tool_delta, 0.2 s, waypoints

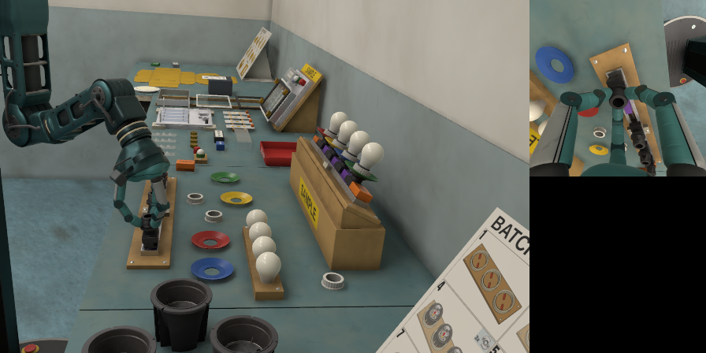R -193 443 930, 10 99 3, -72 6 69, 21, tips 0 -18 151, 17 10 151, -16 9 151. Base. Camera 1318, 2 34 94, 100 -7 0

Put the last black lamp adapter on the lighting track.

R502502502500500500485t500516492i480488488m522488486 B500500500
